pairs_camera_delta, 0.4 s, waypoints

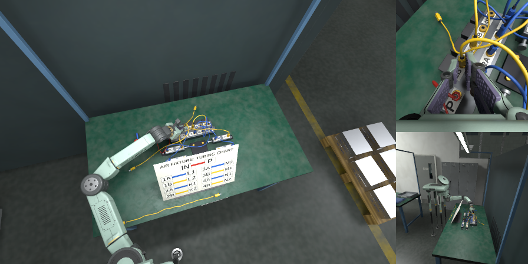R -94 -22 1237, 43 -14 89, 70 67 -23, 12. Base. Camera 1189, 8 -43 -90

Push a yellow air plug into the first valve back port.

position x=-1 y=+7 z=+14 rotation rx=-0.4 ry=-0.3 rz=+0.0 grip=-12 | base forward=+0 left=+0 turn_left=+0.0
